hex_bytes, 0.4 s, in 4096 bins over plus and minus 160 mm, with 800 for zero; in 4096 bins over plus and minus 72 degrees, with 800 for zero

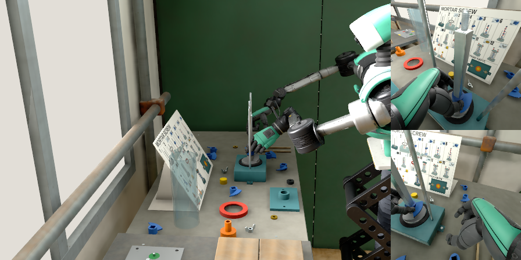R 243 674 1898, -8 87 -49, -99 0 16, 27, tips 16 18 124, 15 76 126, 6 43 75, -10 40 66, -21 39 60. L 200 685 1749, -42 79 44, 72 0 69, 14, tips 14 -26 124, 15 -67 125, 7 -45 64, -10 -42 57, -22 -42 52. Base. Camera 795, -2 32 95, 100 5 0

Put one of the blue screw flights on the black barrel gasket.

800800800800800800B768008008008008008008008008008008008008008008007EA80381E800800800FF0800800800800800800800800800800800800800800800800800800
